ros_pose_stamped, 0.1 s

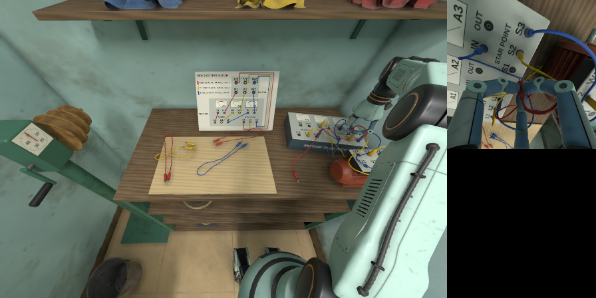R 495 -350 1045, -9 0 -100, -96 27 8, 7, tips 0 -12 132, 10 5 132, -9 6 132. Base. Camera 47 209 1521, 60 -1 -80, -1 -100 0
pose: {position: {x: 0.4954, y: -0.3497, z: 1.0448}, orientation: {x: 0.605, y: -0.795, z: -0.027, w: 0.035}}
gripper: {position: 0.0065}
thumb: {thumb_x: 0.0000, thumb_y: -0.0120, thumb_z: 0.1322}
index: {index_x: 0.0095, index_y: 0.0047, index_z: 0.1319}
middle: {middle_x: -0.0094, middle_y: 0.0059, middle_z: 0.1320}
base: {forward: 0.0000, left: 0.0000, turn_left: 0.000}

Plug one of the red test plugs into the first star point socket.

pose: {position: {x: 0.5045, y: -0.3493, z: 1.0261}, orientation: {x: 0.607, y: -0.794, z: -0.026, w: 0.035}}
gripper: {position: 0.0000}
thumb: {thumb_x: 0.0000, thumb_y: -0.0010, thumb_z: 0.1232}
index: {index_x: -0.0035, index_y: -0.0003, index_z: 0.1229}
middle: {middle_x: 0.0036, middle_y: -0.0001, middle_z: 0.1220}
base: {forward: 0.0001, left: -0.0001, turn_left: 0.000}
